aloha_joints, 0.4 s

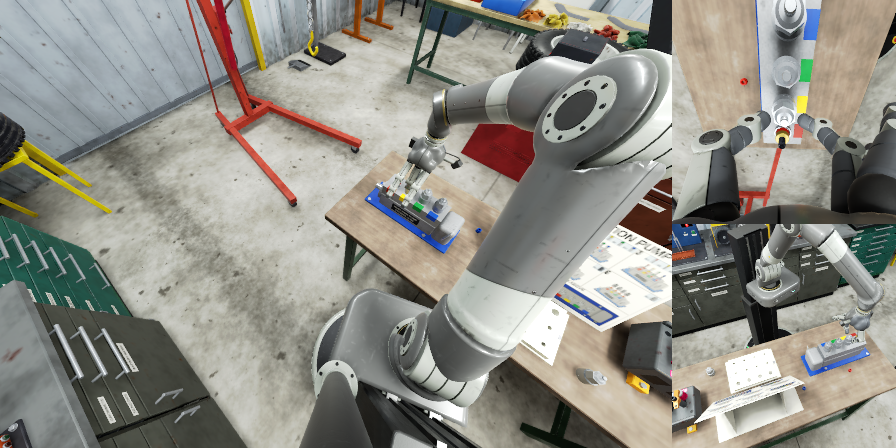R joints 7 29 23 101 -30 62 -155, 597 98 193, 0 0 -100, -93 36 0, 36, tips 0 -30 175, 30 125 157, 0 29 178, -30 125 157. Torso joints 818. Base. Camera 2 179 819, 46 17 -87, 35 -94 0
[0.125, 0.502, 0.393, 1.758, -0.529, 1.089, -2.702, 0.24, 0.000, -0.030, 0.175, 0.030, 0.125, 0.157, 0.000, 0.029, 0.178, -0.030, 0.125, 0.157, 0.818, 0.000, 0.000, 0.000]

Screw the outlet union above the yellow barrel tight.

[0.150, 0.520, 0.425, 1.769, -0.553, 1.065, -2.847, 0.19, 0.000, -0.026, 0.175, 0.030, 0.124, 0.157, 0.000, 0.025, 0.178, -0.030, 0.125, 0.157, 0.818, 0.000, 0.000, 0.000]
